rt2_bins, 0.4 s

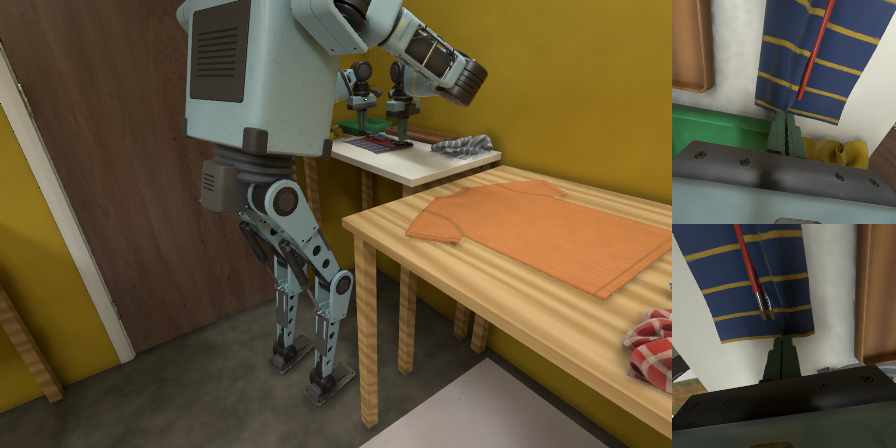R 444 -110 844, 0 1 -100, 97 -26 0, 0. L 507 122 844, 0 0 -100, -96 27 0, 2. Base. Camera -597 -796 1127, 63 63 -44, 69 -73 -6

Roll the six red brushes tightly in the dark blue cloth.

0 117 131 125 128 128 128 251 118 132 124 128 128 128 249 128 128 128
